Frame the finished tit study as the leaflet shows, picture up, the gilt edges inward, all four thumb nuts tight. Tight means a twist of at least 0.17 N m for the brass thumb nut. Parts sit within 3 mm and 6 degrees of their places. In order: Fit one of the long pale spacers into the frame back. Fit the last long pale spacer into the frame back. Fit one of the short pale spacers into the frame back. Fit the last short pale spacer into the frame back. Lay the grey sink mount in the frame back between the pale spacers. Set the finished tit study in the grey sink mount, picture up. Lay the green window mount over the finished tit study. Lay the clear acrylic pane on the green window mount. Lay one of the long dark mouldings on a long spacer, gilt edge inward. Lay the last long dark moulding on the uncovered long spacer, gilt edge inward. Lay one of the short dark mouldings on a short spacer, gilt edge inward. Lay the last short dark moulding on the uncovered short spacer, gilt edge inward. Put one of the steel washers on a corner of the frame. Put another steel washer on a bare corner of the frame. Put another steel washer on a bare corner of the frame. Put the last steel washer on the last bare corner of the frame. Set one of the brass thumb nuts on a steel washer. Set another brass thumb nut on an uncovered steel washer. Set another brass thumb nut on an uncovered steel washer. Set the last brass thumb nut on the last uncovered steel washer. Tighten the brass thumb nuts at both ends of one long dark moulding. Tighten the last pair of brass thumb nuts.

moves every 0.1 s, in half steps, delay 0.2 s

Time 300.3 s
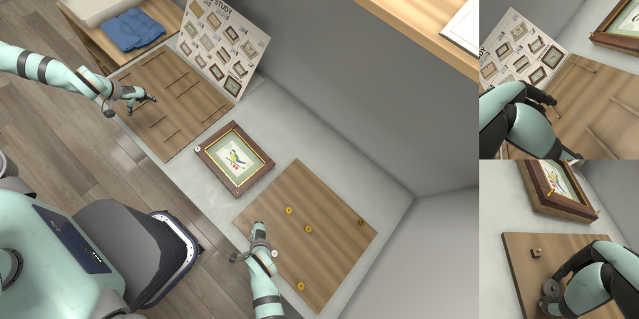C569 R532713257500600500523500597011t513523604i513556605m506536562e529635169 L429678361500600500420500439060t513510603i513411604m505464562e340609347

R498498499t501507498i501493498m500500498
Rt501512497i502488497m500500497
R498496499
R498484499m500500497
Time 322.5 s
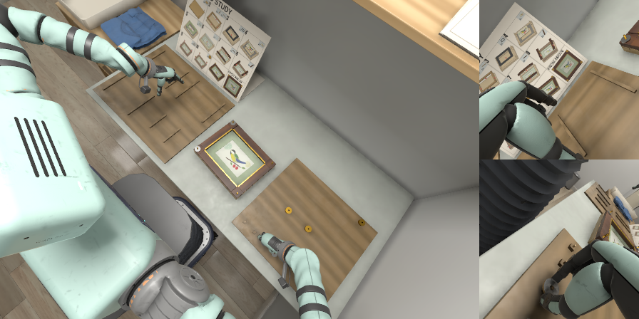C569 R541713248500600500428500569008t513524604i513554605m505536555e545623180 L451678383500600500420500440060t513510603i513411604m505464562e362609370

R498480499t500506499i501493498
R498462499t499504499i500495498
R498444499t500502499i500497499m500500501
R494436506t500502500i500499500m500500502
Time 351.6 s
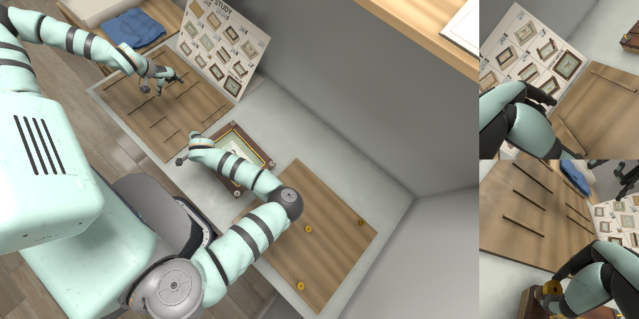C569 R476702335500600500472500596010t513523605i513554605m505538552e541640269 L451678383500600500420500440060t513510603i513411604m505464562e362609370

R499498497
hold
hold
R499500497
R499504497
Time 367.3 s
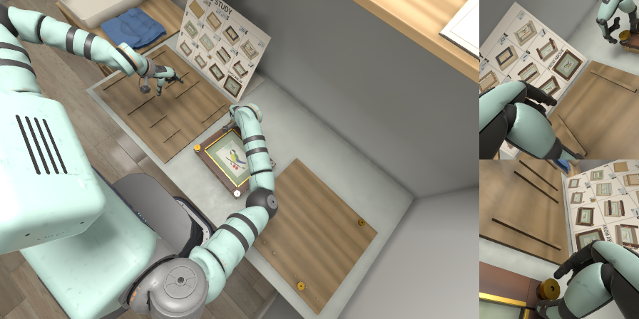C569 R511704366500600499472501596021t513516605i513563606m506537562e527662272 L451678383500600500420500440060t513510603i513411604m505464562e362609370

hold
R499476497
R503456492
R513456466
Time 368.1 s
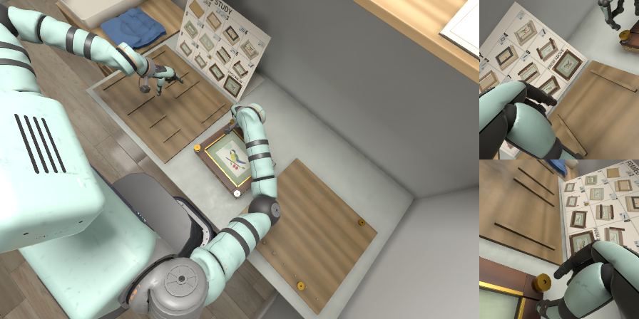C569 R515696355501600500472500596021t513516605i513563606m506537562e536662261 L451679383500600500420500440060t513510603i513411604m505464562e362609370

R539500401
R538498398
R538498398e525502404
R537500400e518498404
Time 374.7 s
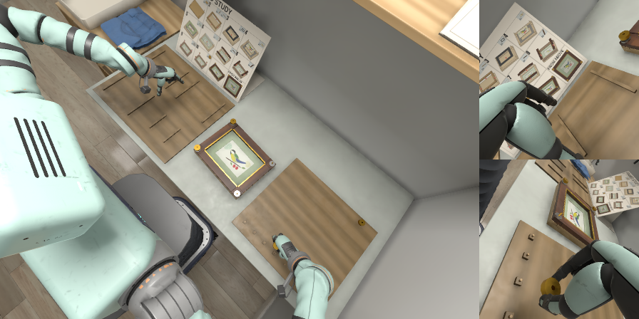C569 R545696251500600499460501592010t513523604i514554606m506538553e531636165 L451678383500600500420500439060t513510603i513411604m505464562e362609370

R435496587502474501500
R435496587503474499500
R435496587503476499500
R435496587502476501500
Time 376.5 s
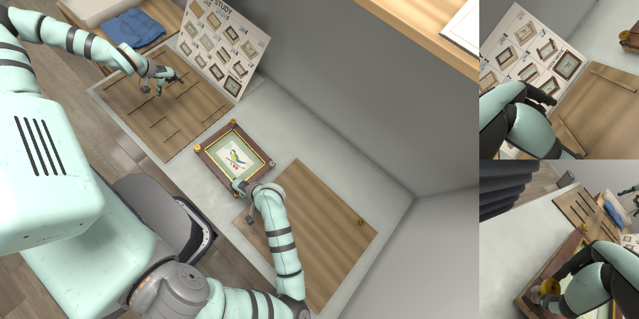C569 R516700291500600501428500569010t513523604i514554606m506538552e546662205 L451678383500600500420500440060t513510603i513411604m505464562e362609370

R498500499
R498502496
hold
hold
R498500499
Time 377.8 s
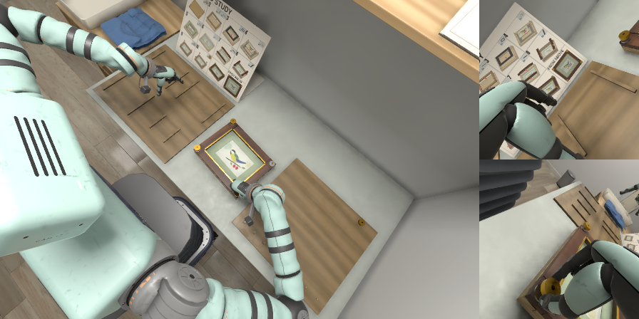C569 R516702291500600501428500569010t513523604i514554606m506538552e546663205 L451678383500600500420500440060t513510603i513411604m505464562e362609370

R499504497t502511497
R499504497t502508498i501491497
Rt500503499i500497499
R498500499t499499500i500501500
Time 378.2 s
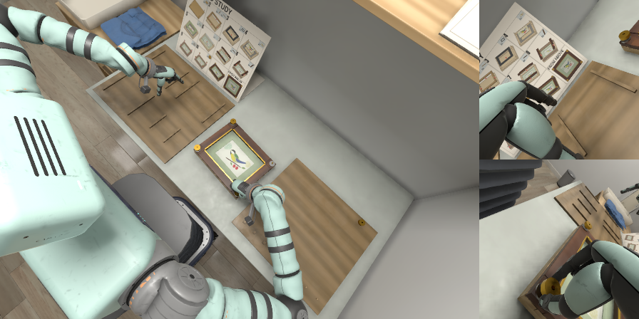C569 R516704291500600501428500569010t514523604i514554606m506538552e545663205 L451678383500600500420500440060t513510603i513411604m505464562e362609370

Rt499499500i500501500
Rt499498500i500502500
Rt500498500
Rt500494500i501506500m500499502
Rt500495500i500506500m500499505
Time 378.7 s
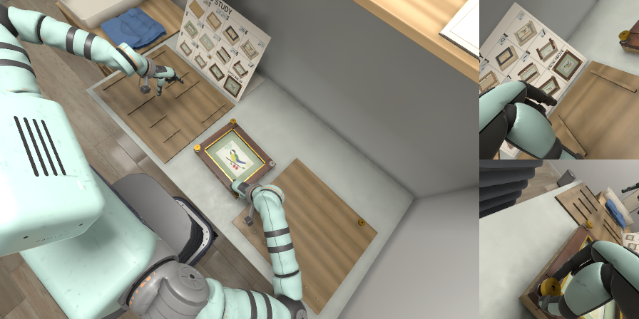C569 R516704291500600501428500569014t513521604i513556606m506538552e545664205 L451678383500600500420500440060t513510603i513411604m505464562e362609370

Rt500497500m500498506
Rm500499506
Ri499500500m500500505
hold
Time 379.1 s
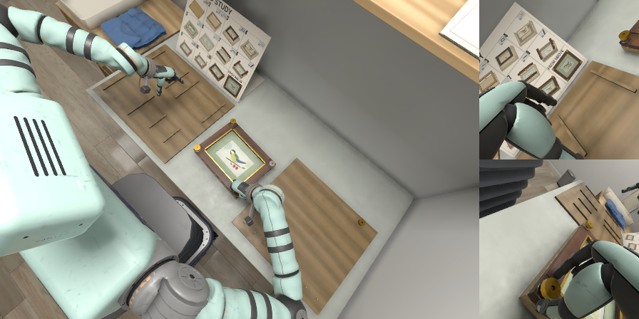C569 R516704291500600501428500569020t513516604i513562606m506536558e545664205 L451678383500600500420500440060t513510603i513411604m505464562e362609370

hold
R499474497
R505454496500502500500m499500501
R534458492500516500500
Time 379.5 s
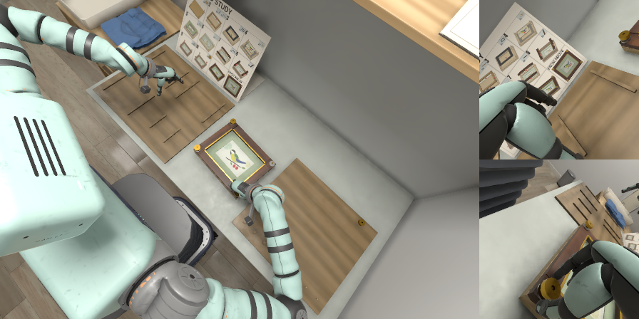C569 R516704291500600501428500569021t513516604i513562606m506537561e546662205 L451678383500600500420500440060t513510603i513411604m505464562e362609370

R565470485500534500500m500500501
R588484479500546500500
R602494476500550500500
R606498477500552500500e492482458
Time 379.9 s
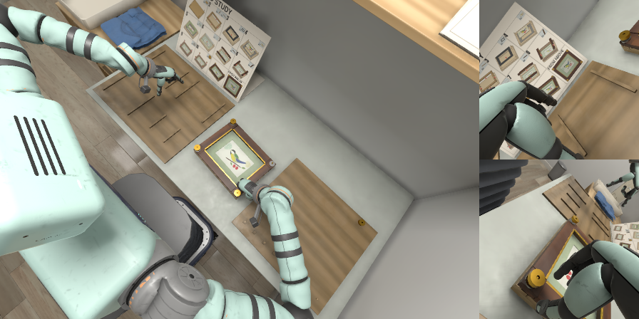C569 R529696288500600500445500583021t513516604i513562606m505537562e547655198 L451678383500600500420500440060t513510603i513411604m505464562e362609370

R606500477500554500500e490486465
R606498477500554500500e493484474
R605498479498552499500
R605498479499554497500
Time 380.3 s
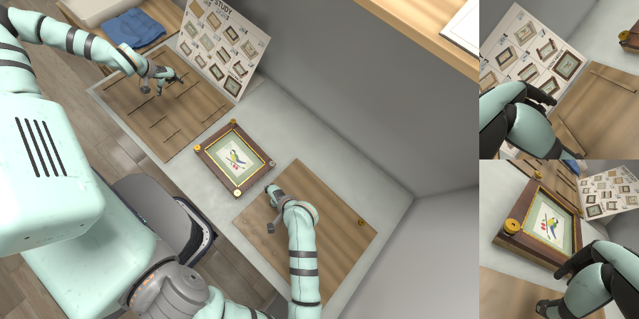C569 R552696284499600500482500598021t513516604i513562606m506537563e546650189 L451678383500600500420500440060t513510603i513411604m505464562e362609370

R606498477499554497500
R605498476499554497500
R605498479501554498500
R605498479501554498500
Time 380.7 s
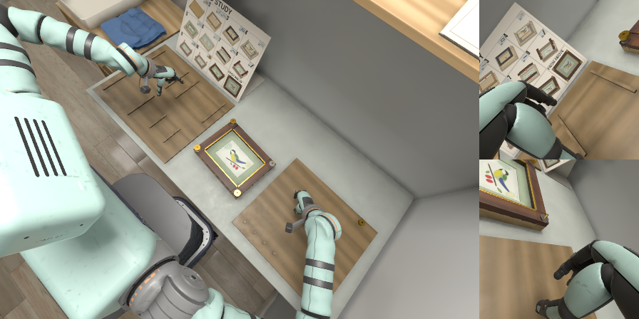C569 R576696279499600500522500598021t513516604i513562606m506537563e546647188 L451678383500600500420500440060t513510603i513411604m505464562e362609370

R605498479499554497500
R605498479499554497500
R605498479498554499500
R604498477498554499500
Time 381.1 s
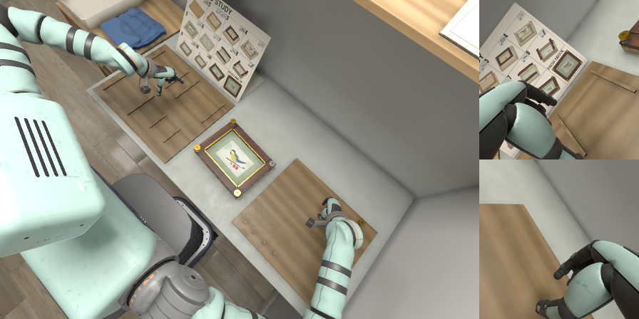C569 R599696274499600501558500581021t513516604i513562606m506537563e548647192 L451678383500600500420500440060t513510603i513411604m505464562e362609370

R603498479499554497500
R605498479499554497500
R603500479498552496500
R585514484498544496500
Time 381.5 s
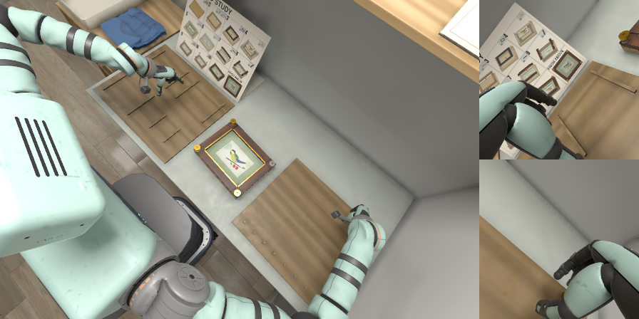C569 R623696269498600501586501552021t513516604i513562606m506537563e552649204 L451678383500600500420500440060t513510603i513411604m505464562e362609370

R560528489498534496500
R530520494499518497500
R508506498
hold
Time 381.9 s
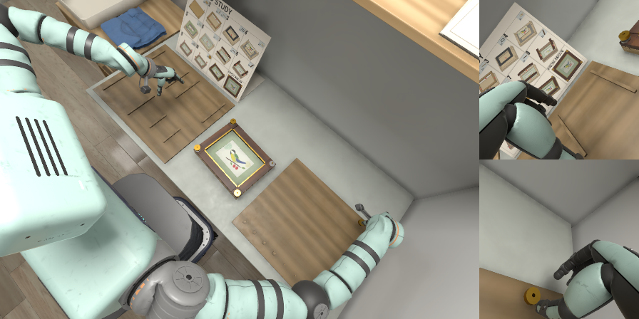C569 R637700267499600501596501529021t513516604i513562606m506537563e554649218 L451679383500600500420500440060t513510603i513411604m505464562e362609370

hold
hold
hold
R496496499
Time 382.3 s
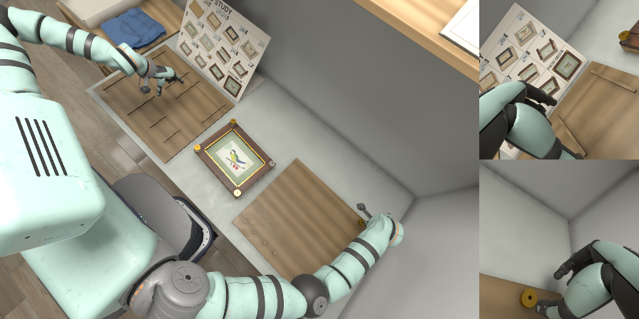C569 R637700267499600500596500529021t513516604i513562606m506537563e554650218 L451678383500600500420500439060t513510603i513411604m505464562e362609370

hold
hold
R497496501
R497496501
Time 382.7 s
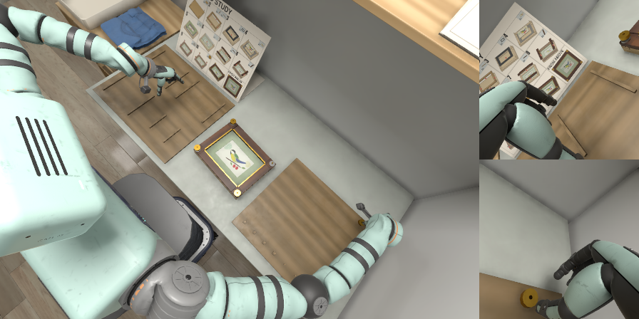C569 R637700267500600500596500529021t513516604i513562606m506537563e554650218 L451678383500600500420500440060t513510603i513411604m505464562e362609370

hold
R497508498498504499500
R496526499498508499500
R496536499500508500500
R497536498500508500500
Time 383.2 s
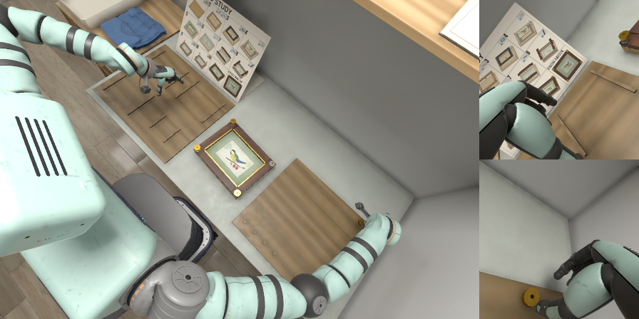C569 R637703267500600500597500526021t513516604i513562606m506537563e553651219 L451678383500600500420500440060t513510603i513411604m505464562e362609370

R498528499500506500500
R497518501
R496512499
R497510498
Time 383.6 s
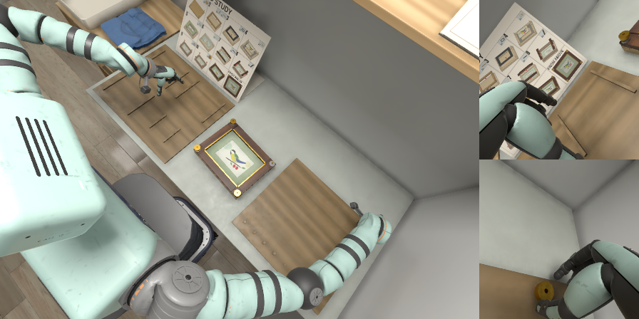C569 R636711267499600500598501522021t513516604i513562606m506537563e552653222 L451678383500600500420500440060t513510603i513411604m505464562e362609370

R497508498t500505500i500494500
R498504499
R498500499t500505500i500493500
Rt499504500i500493500
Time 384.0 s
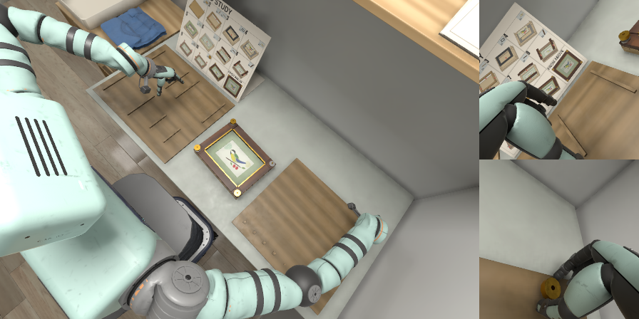C569 R637713267500600500598501522014t513520604i513558606m506537563e552654223 L451678383500600500420500440060t513510603i513411604m505464562e362609370

Rt499504500i500497500
Rt500503499i501495498
Rt501507498i501491497m500500498
Rt501511497i502488496m500500497
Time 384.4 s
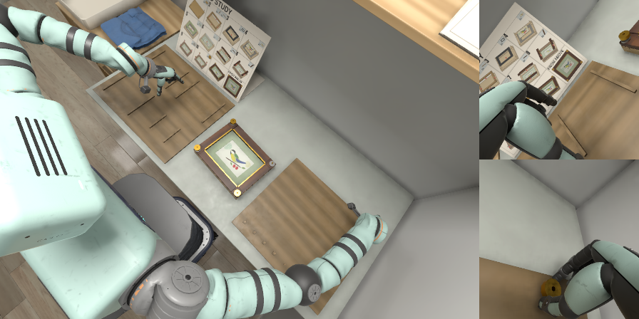C569 R637713267500600500598500522012t512521605i513555606m506537563e552654223 L451678383500600500420500440060t513510603i513411604m505464562e362609370

R497494501
R497484501t501508498i501493498m500500497
R497468498m500500497
R497448498
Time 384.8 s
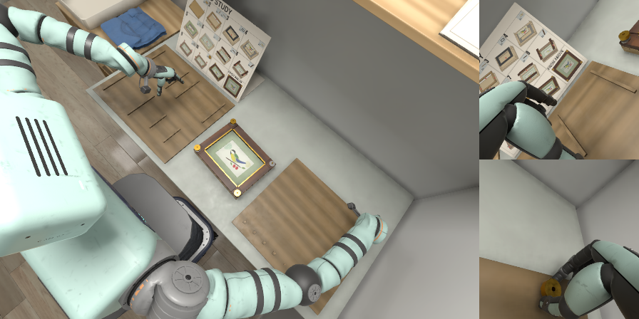C569 R637711267500600500598501522011t512522604i513554605m506537559e552654223 L451678383500600500420500440060t513510603i513411604m505464562e362609370

R496430499m500500497
R479430510
R458442523t502509498i501492498m500500498
R437466537500498500500t502510498i502491498m500500498
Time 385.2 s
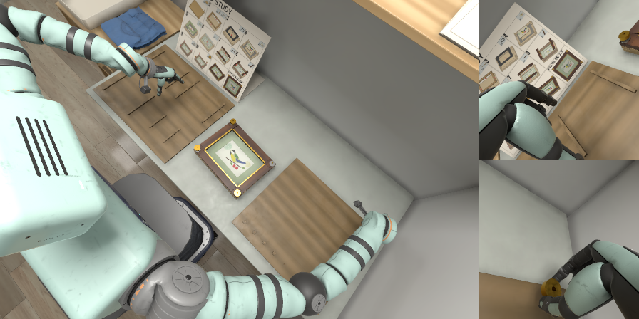C569 R635700268500600500598500522011t512522604i513554605m506537556e553650217 L451678383500600500420500440060t513510603i513411604m505464562e362609370

R421486551i502490497m500500498
R413496555t501511497i501489497
R410498556i501489497m500501498
R410498556501498503500
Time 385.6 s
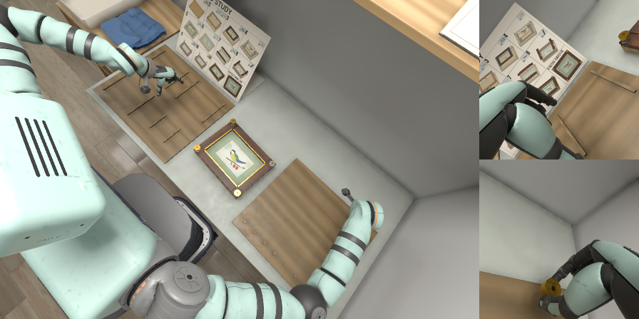C569 R617695279501600500597499523011t513522604i513554605m506537554e552652212 L451678383500600500420500439060t513510603i513411604m505464562e362609370

R410498556501496503500
R411498554
R410498556500498500500
R410498556500498500500e496516536
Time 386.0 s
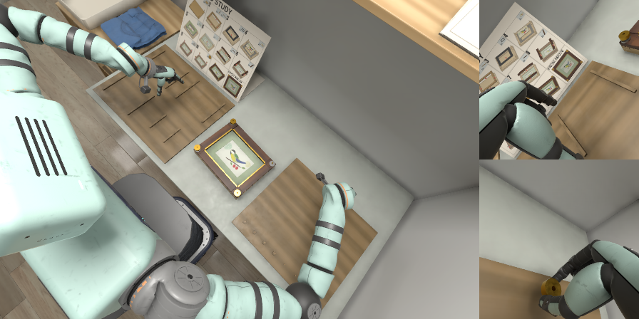C569 R598695292500600500597500524011t513522604i513554605m506538552e551656214 L451678383500600500420500440060t513510603i513411604m505464562e362609370

R413498555
R413498555501498503500
R411498554499496502500
R411498554
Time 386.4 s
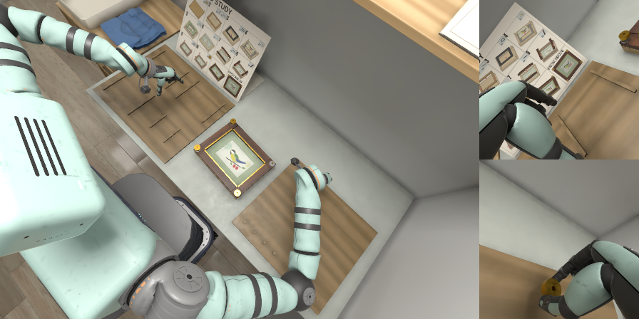C569 R581696302500600500597500526011t513522604i513554605m506538552e549660222 L451678383500600500420500440060t513510603i513411604m505464562e362609370

R413498555
R414496554502498501500
R415500552
R429516542499498502500
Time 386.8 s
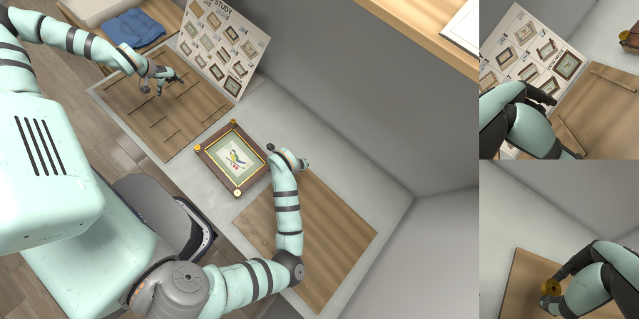C569 R560696316500600500596500527011t513522604i513554605m506538552e545666234 L451678383500600500420500439060t513510603i513411604m505464562e362609370

R449526531e481514536
R473520516
hold
hold
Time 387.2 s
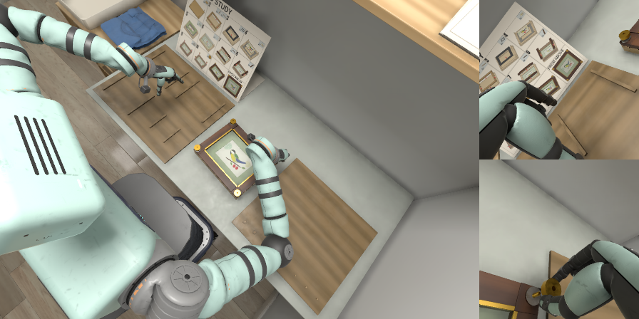C569 R551700322500600499596500528011t513522604i513554605m506538552e541669243 L451679383500600500420500440060t513510603i513411604m505464562e362609370

R499496497
hold
R499500497
R501504496
hold
